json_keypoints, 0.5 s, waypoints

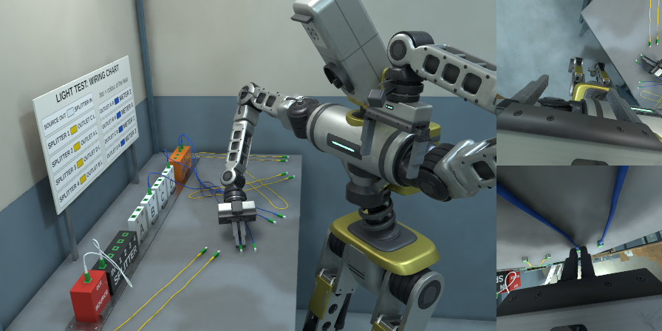R 265 -236 18, 33 75 -57, -92 40 1, 7. L 158 176 387, 8 -5 -100, -1 -100 5, 110. Base. Camera 792 742 726, -46 -80 -39, -86 51 -3
{"right": {"points": [226.0, -326.1, 86.4, 277.6, -241.4, 17.4, 252.5, -230.5, 17.6]}, "left": {"points": [148.4, 182.2, 506.3, 157.9, 111.2, 390.2, 158.9, 241.0, 383.6]}, "base": [0.0, 0.0, 0.000]}

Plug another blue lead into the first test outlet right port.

{"right": {"points": [235.4, -332.7, 108.6, 280.7, -244.8, 39.8, 261.8, -237.4, 39.7]}, "left": {"points": [148.5, 182.1, 506.3, 158.0, 111.1, 390.1, 158.9, 240.9, 383.6]}}
